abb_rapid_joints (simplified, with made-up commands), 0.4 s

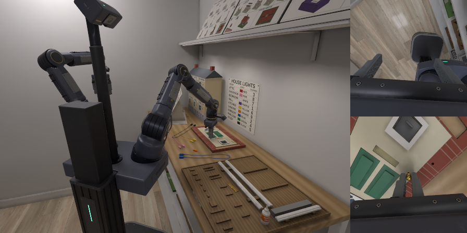R joints -10 50 -53 88 27 49 56, 488 -396 928, 0 0 -100, -98 18 0, 11. L joints -6 -9 -4 99 -21 91 2, 322 311 1230, 0 0 -100, 0 -100 0, 110. Torso joints 587. Base. Camera -693 -589 1471, 89 34 -32, 34 -94 -3
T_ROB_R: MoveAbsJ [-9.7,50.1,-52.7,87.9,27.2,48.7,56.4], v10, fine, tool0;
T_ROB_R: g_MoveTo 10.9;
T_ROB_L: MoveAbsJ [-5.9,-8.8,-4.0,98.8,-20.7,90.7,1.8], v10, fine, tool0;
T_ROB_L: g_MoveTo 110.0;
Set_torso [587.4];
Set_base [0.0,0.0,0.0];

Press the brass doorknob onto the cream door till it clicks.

T_ROB_R: MoveAbsJ [-9.2,51.0,-52.2,88.1,27.6,47.3,56.3], v30, fine, tool0;
T_ROB_R: g_MoveTo 0.0;
Set_base [0.1,0.1,0.0];
